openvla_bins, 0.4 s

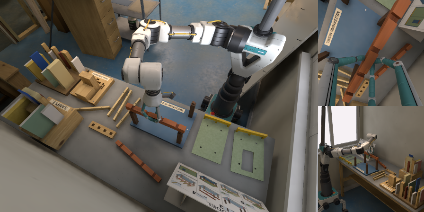R -26 62 813, 0 59 80, -46 71 -53, 12, tips 0 -25 198, 4 5 199, -2 5 199. Base. Camera 927, -5 -52 -85

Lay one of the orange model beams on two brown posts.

129 132 133 128 128 128 87 128 128 128 128 128 128 128 128 128 128 128 128
